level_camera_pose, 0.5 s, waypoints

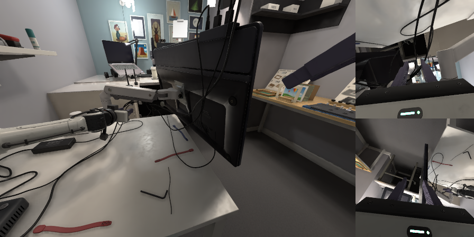R 251 28 247, -12 66 74, -93 18 -31, 56. L -287 248 618, 1 23 97, -100 -8 3, 42. Base. Head 7 26. Camera 399, 0 44 90, 100 0 0
R563507312488566574407518469056 L428562404501523597400492503042 B500500500 E500500

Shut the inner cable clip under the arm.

L429557404501523597400492502042 E498501
